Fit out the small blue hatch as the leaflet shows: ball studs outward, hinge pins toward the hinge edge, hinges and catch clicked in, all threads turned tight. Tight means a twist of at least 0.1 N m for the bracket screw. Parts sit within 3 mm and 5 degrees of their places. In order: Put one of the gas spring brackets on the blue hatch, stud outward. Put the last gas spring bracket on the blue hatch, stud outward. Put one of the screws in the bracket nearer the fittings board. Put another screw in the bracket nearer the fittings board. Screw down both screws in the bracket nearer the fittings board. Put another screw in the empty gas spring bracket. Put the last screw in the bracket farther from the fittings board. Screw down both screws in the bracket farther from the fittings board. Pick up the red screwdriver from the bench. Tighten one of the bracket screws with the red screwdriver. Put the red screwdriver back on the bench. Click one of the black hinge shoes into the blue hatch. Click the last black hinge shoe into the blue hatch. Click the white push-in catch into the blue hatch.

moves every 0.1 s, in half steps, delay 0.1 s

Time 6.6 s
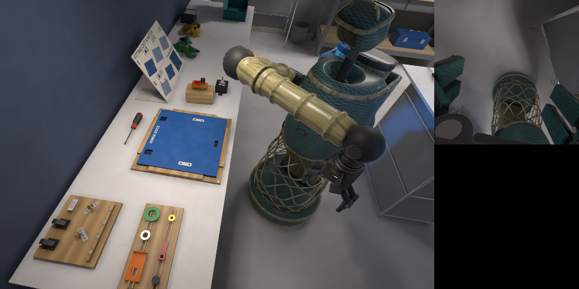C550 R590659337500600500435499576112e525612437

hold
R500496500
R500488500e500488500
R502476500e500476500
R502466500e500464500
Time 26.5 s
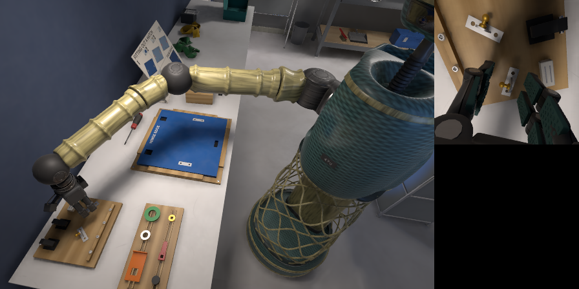C550 R392704341500600500422500562033e470628430

R498528502e498520498
R502512502
hold
hold
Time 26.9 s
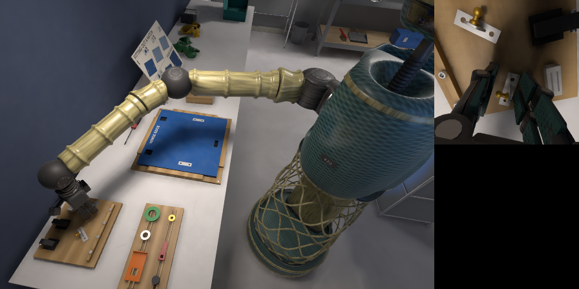C550 R391708341500600500422500562034e470631430

R500498500500500500467
R500500500
hold
hold
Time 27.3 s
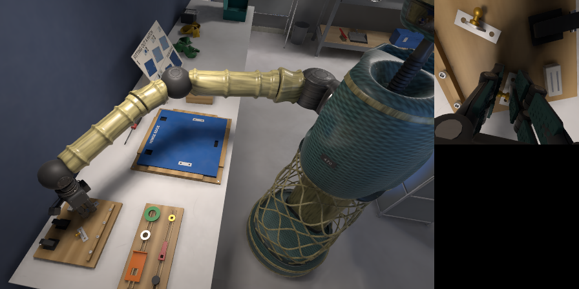C550 R391708341500600500422500562019e470631430

hold
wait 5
R502486500
R502468500
R504442502
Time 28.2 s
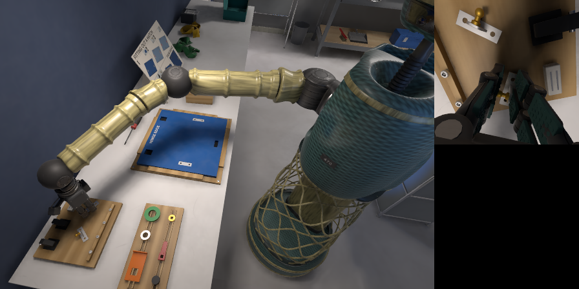C550 R391707341500600500422500562019e470630430

R512428505500504500500e502468520
R532438517500512500500e503472549
R557460532500522500500e503478573
R580484550500532498500e509480597
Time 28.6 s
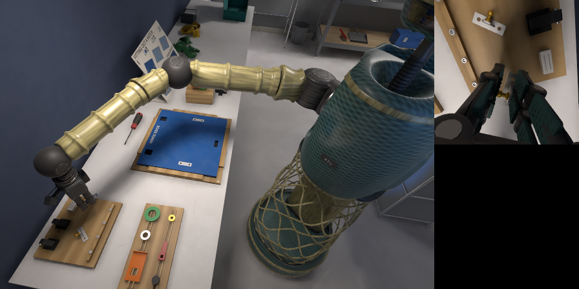C550 R396694344499600500426500567019e470624436

R599498560500538498500e513486610
R606504563500540498500e519492612
R610504563500542498500e524496609
R610504565500544496500e526500601
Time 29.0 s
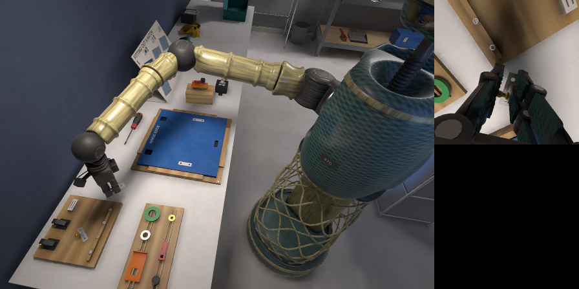C550 R417693357498600500448500585019e473620459

R610506565500544496500e529502595
R610506565500542496500e533504594
R610504565500542498500e535506590
R610506565500544498500e538510586
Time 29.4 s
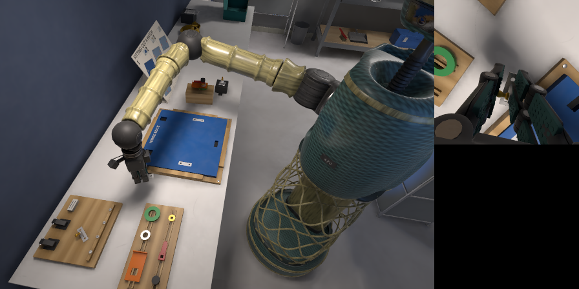C550 R441694371499600499477500597019e479620481

R608506563500544496500e539510578
R597506556500538496500e537516572
R582506548500532498500
R555512532502522498500
